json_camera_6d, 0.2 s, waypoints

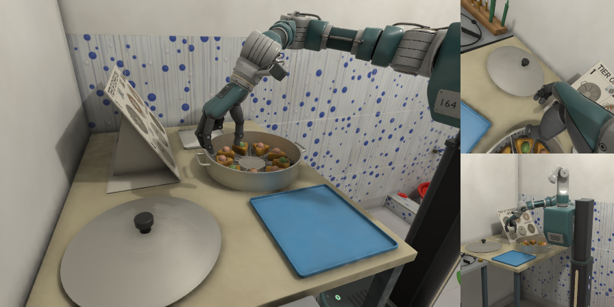R -16 -23 600, 3 88 47, -90 22 -36, 54, tips 15 12 124, 24 82 125, 6 81 125, -10 40 66, -21 39 60. Base. Camera 1194, 3 -89 -45
{"arm": {"position": [-0.016, -0.023, 0.600], "rotation": [0.425, 0.412, -0.806, -0.905, 0.221, -0.365], "gripper": 0.054, "thumb": [0.015, 0.012, 0.124], "index": [0.024, 0.082, 0.125], "middle": [0.006, 0.081, 0.125], "ring": [-0.010, 0.040, 0.066], "little": [-0.021, 0.039, 0.060]}, "base": [0.000, 0.000, 0.000]}

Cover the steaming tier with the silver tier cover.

{"arm": {"position": [-0.053, 0.000, 0.562], "rotation": [0.416, 0.419, -0.807, -0.909, 0.196, -0.368], "gripper": 0.054, "thumb": [0.015, 0.013, 0.124], "index": [0.024, 0.082, 0.125], "middle": [0.006, 0.081, 0.125], "ring": [-0.010, 0.040, 0.066], "little": [-0.021, 0.040, 0.060]}, "base": [0.000, 0.000, 0.000]}
